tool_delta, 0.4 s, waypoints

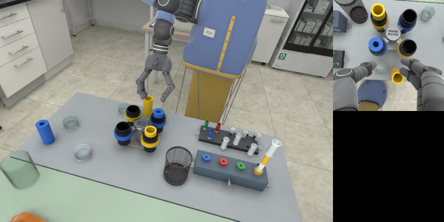R -10 508 701, -8 95 -30, -97 0 25, 60, tips 0 -42 176, 15 41 178, -15 41 178. Base. Camera 1549, 6 64 76, 100 -9 0

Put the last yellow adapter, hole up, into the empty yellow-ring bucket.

R450536499499498505501t500500500i500500500m500500500 B500500500
